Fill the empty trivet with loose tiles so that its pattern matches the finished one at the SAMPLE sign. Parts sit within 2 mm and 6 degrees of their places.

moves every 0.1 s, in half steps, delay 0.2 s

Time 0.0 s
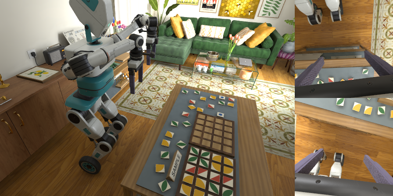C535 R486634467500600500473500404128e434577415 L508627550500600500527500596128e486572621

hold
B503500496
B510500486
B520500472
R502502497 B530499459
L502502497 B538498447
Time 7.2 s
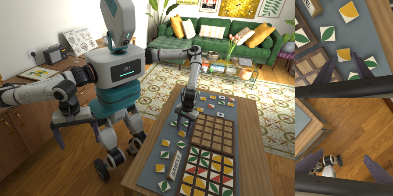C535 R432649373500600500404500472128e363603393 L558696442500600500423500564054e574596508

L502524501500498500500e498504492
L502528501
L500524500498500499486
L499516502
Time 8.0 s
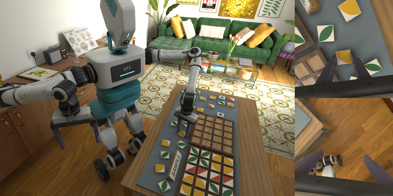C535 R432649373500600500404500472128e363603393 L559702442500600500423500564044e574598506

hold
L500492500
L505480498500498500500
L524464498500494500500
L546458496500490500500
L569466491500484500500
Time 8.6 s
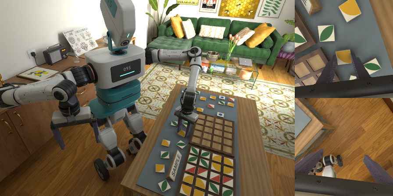C535 R432649373500600500404500472128e363603393 L561698442500600500422500562044e574596507

L590478486500478500500
L599488487500476500500
L599496487500476500500
L589502488501478498500
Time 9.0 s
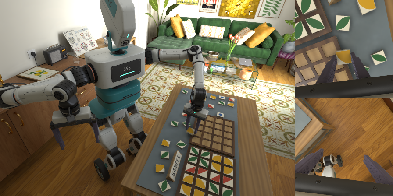C535 R432649373500600500404500472128e363603393 L576693439499600500414500552044e575598509

L577504490499482497500
L551506492499488497500
L525506496
L508504498
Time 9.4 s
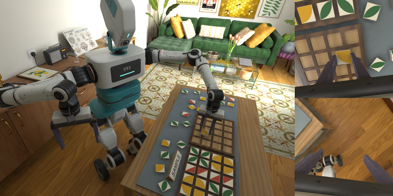C535 R432649373500600500404500472128e363603393 L594693437499600500408499538044e574602505

L503502499
L500502500
hold
hold
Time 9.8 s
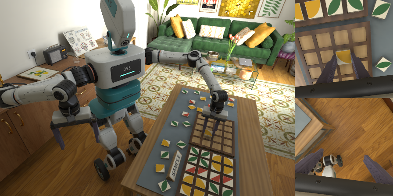C535 R432649373500600500404500472128e363603393 L596694437500600500407500537044e574603505

hold
L500508500
L500516500500498500500
L500518500
L500516500
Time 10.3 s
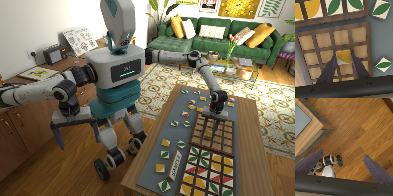C535 R432649373500600500404500472128e363603393 L596696437500600500407500537044e574604504

L500514500
L500510500
L500504500
hold
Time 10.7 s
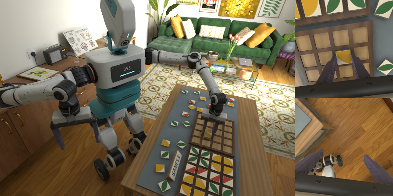C535 R432649373500600500404500472128e363603393 L596699437500600500407500536044e574605504

L500500500
hold
L500500500500500500510
L500500500500500500503
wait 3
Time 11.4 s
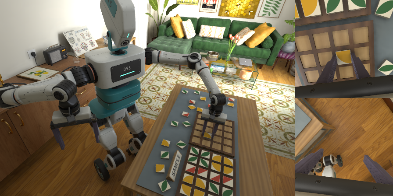C535 R432649373500600500404500472128e363603393 L596699437500600500407500536047e574606504

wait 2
L500492500
L500482500
L501474503
L503472506500500500508
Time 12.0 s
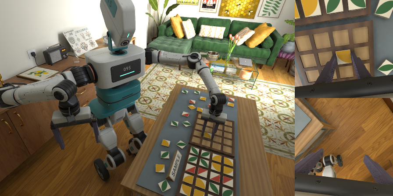C535 R432649373500600500404500472128e363603393 L596697437500600500407500537047e574605504

L510478526e507478524
L517488551
L530496581500498500500
L539500602
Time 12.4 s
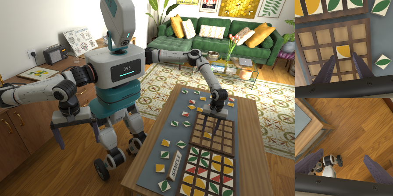C535 R432649373500600500404500472128e363602393 L599693445500600500407500536055e576600510

R500500500 L542500613499498502500e518508604
L541502615e510514604
L543500616500496500500
L543500616
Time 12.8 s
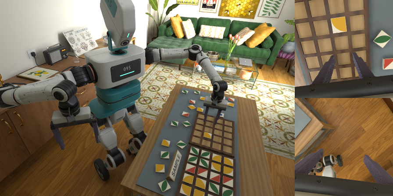C535 R432649373500600500404501472128e363603393 L608693469500600499406500535055e579601533

L543504616502498501500
L544506614502498501500e486520579
L542508613e483526575
L540510612503498499500e482522565
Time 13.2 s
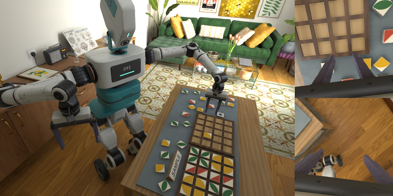C535 R432649373500600500404500472128e363603393 L616693491500600499406500533055e577604552

L537512598503496499500e482510549
L528512577
L519508547
L510504524
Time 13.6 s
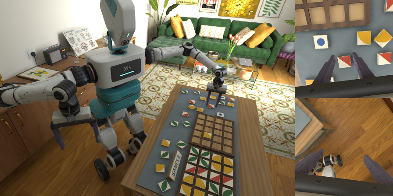C535 R432649373500600500404500472128e363603393 L624696514500600500405500532055e573608564

L502502508
L501500503
hold
hold
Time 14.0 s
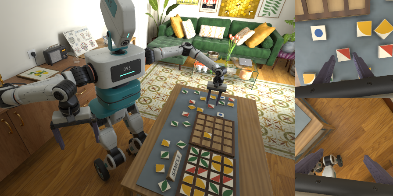C535 R432649373500600500404500472128e363603393 L625696516500600500405500532055e572608565

L501512498
L501526498
L501528498
L500524500500500500486
L500514500
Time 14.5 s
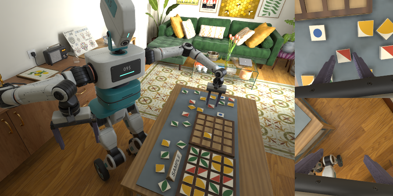C535 R432649373500600500404500472128e363603393 L625700516500600500405500531055e573609564

L500506500
hold
hold
hold
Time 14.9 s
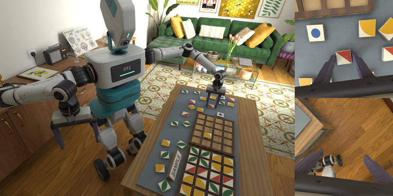C535 R432649373500600500404500472128e363603393 L625702516500600500405500531044e573609563

L500500500
L500500500500500500496
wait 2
L500490500
L500480500
L498464499
L499454493500496500500
L495458472500482500500
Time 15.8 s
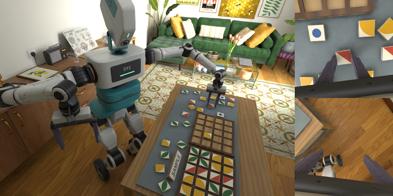C535 R432649373500600500404500472128e363603393 L625698516500600500405500532044e573609565

L493472448500468500500
L488484415500450500500
L484494393499436502500e524482424
L483500383500428500500e522480411
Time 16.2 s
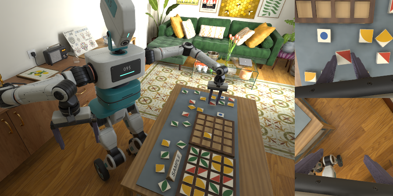C535 R432649373500600500404500472128e363603393 L624691507500600500401500514044e575606559

L482498380500426500500
L482500380498426499500
L482500380498426499500
L481500382498426499500
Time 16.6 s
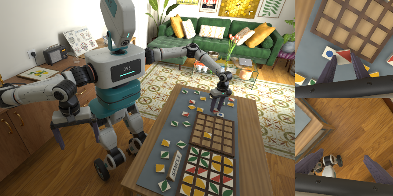C535 R432649373500600500404500472128e363603393 L620691482500600500408500461044e579604538

L483500383498428499500
L486504394500434500500
L488510411500444500500
L491512442498464499500
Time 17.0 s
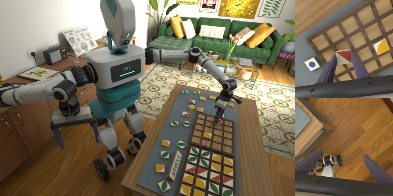C535 R432649373500600500404500472128e363603393 L616692454499600500447500415044e577606514

L496510470498482499500
L501506489
hold
L500500500501500498500
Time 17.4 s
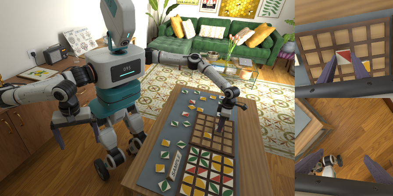C535 R432649373500600500404500472128e363603393 L615694445499600500463500407044e575608506

L499500502
hold
L502500501
hold
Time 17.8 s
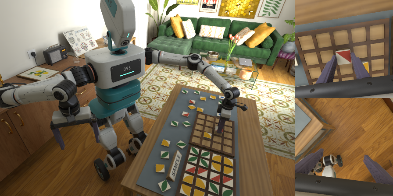C535 R432649373500600500404500472128e363603393 L615694445500600500463500407044e575608506

hold
L500508500
L500516500500498500500
L501520498
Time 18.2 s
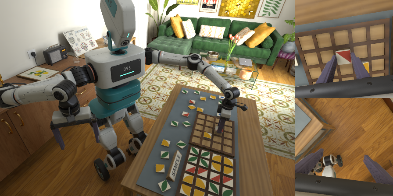C535 R432649373500600500404500472128e363603393 L615695445500600500463500407044e575609506

L501518498
L500514500
L500510500
hold
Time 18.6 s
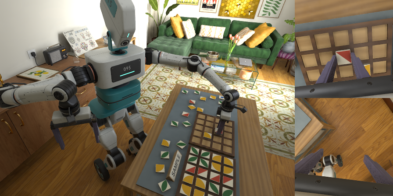C535 R432649373500600500404500472128e363603393 L615698445500600500463500407044e574611505

L500502500
hold
hold
hold
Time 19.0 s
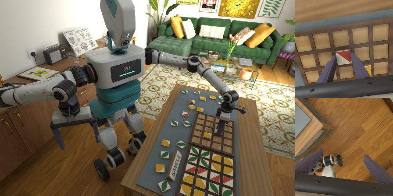C535 R432649373500600500404500472128e363603393 L615699445500600500463500407044e574611505

hold
L500500500500500500510
L500500500500500500503
hold
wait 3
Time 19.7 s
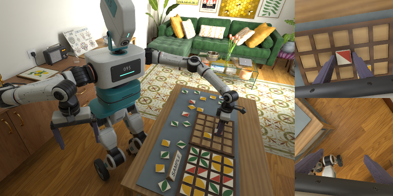C535 R432649373500600500404500472128e363603393 L615699445500600500463500407047e574611505

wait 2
L500490500
L500480500
L499472502
L499470506500500500508
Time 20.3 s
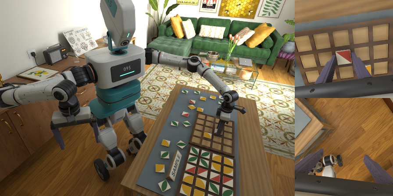C535 R432649373500600500404500472128e363603393 L615698445500600500463500407047e574610505

L501476528
L501488556
L503496584e519474589
L502498607e516474607
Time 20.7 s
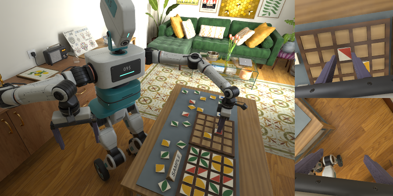C535 R432649372500600500404500472128e363603393 L615692449501600500463500407047e577606513

L500500619
L501500622
L502502620
L502502620e484520615
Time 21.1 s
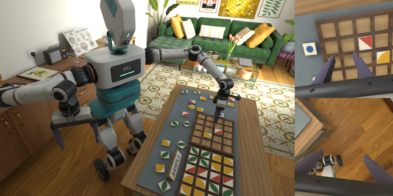C535 R432649373500600500404500472128e363603393 L615692473501600500463500407055e579602538

L501500622e476522608
L501500625
L501504622
L502506620
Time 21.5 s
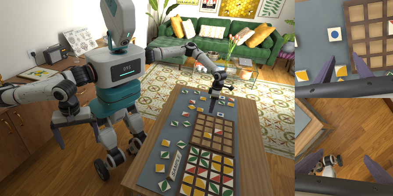C535 R432649373500600500404500472128e363603393 L616692499501600499463500407055e574606562

L502510620
L502514616
L501514601
L500512582
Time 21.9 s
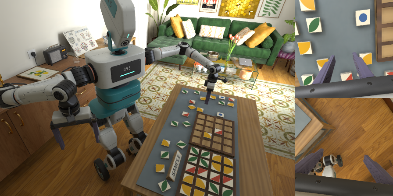C535 R432649373500600500404501472128e363603393 L616694525500600499463500407055e563613581

L500508553
L501504526
hold
L501500503
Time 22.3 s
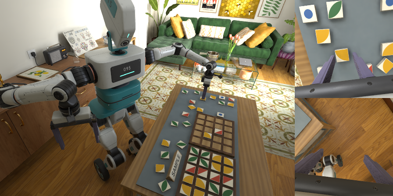C535 R432649373500600500404500472128e363603393 L616696540500600500463500407055e558616587

L500500500
hold
L501502498
L501514498
L501524498
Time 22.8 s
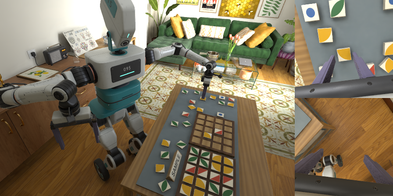C535 R432649373500600500404500472128e363603393 L616697541500600500463500407055e558615587

L498526499
L498524499500498500486
L500514500
L501506498
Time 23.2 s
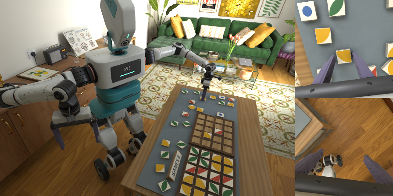C535 R432649373500600500404500472128e363603393 L616702541500600500464500407055e559615586

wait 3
L500500500500500500496
hold
hold
L500490500
L501478494
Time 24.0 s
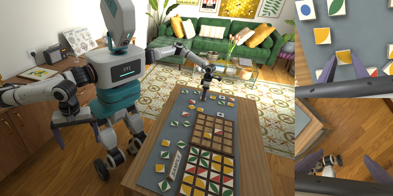C535 R432649373500600500404500472128e363603393 L616702541500600500464500407044e559615585

L504464472
L507456447
L511460419500502500500
L515472399
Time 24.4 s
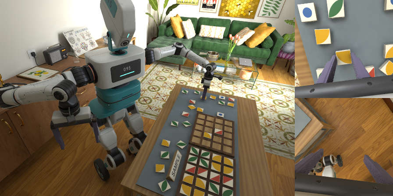C535 R432649373500600500404500472128e363603393 L617697537500600500464500407044e561614583

L518484386e552464415
L517494383e549462408
L517496383
L516500385
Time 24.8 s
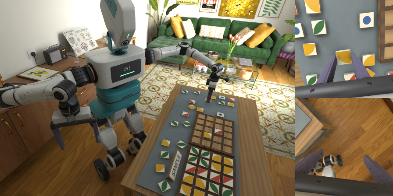C535 R432649373500600500404500472128e363603393 L620691514500600500464500407044e572606566

L517500383
L516502385498502499500
L515506396
L513510416
